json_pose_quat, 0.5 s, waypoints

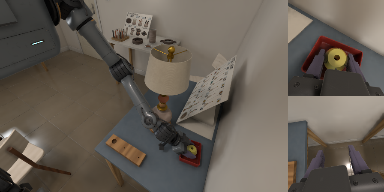R 460 -240 991, 64 1 -77, 1 -100 0, 60. L 678 231 777, 70 27 -66, 35 -94 -1, 53. Base. Camera 609 -143 1428, -36 64 -68, 87 49 0
{"right": {"position": [0.460, -0.240, 0.991], "rotation": [0.001, -0.940, -0.006, -0.341], "gripper": 0.060}, "left": {"position": [0.678, 0.231, 0.777], "rotation": [0.079, -0.896, -0.162, -0.407], "gripper": 0.053}, "base": [0.000, 0.000, 0.000]}

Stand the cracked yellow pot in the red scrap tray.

{"right": {"position": [0.460, -0.240, 0.992]}, "left": {"position": [0.678, 0.231, 0.767], "gripper": 0.045}}
